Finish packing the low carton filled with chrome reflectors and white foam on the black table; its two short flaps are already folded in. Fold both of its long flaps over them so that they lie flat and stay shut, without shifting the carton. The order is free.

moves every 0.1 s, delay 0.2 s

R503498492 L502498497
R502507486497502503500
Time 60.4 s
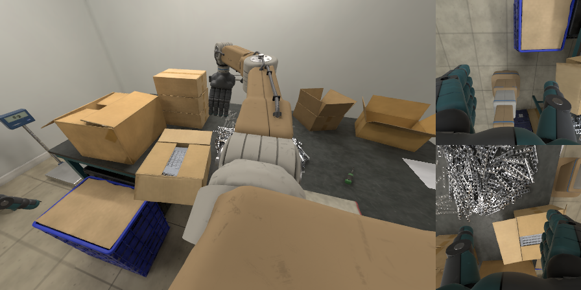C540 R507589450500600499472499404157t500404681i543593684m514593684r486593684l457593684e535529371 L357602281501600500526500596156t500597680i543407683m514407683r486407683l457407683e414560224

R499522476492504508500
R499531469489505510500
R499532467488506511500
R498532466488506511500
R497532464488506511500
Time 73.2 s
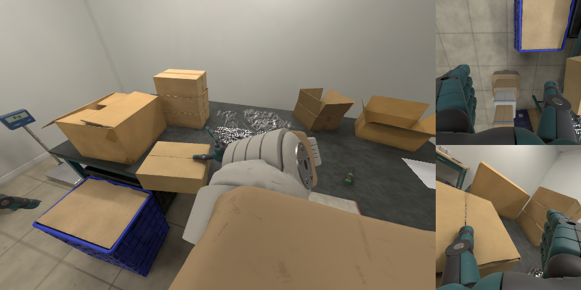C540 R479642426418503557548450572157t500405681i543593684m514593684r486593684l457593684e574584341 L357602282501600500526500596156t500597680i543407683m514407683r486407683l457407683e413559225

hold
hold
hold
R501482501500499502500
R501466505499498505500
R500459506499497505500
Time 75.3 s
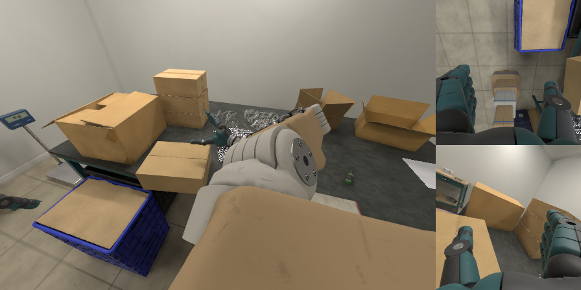C540 R478617430415495552549458576157t500403680i543593684m514593684r486593684l457593684e575561351 L357602281501600500526500596156t500597680i543407683m514407683r486407683l457407683e413560225

hold
hold
hold
hold
hold
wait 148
done
